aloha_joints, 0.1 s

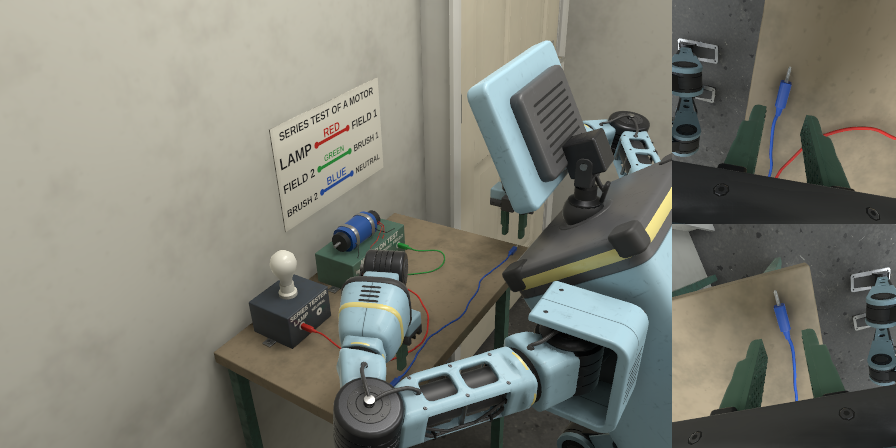R joints 148 68 -102 130 -79 91 -28, 407 -293 67, 0 0 -100, -100 1 0, 32. L joints 127 64 -79 130 99 -99 158, 407 269 67, 0 0 -100, 100 1 0, 32. Torso joints 256. Base. Camera -124 1005 872, 57 -66 -48, -79 -61 -10
[2.222, 1.111, -1.373, 2.273, 1.720, -1.728, 2.758, 0.29, 2.580, 1.181, -1.779, 2.267, -1.372, 1.588, -0.484, 0.29, 0.256, 0.000, 0.000, 0.000]

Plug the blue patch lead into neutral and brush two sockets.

[2.182, 1.122, -1.391, 2.288, 1.672, -1.697, 2.754, 0.29, 2.551, 1.187, -1.810, 2.277, -1.418, 1.552, -0.489, 0.29, 0.256, 0.000, 0.000, 0.000]
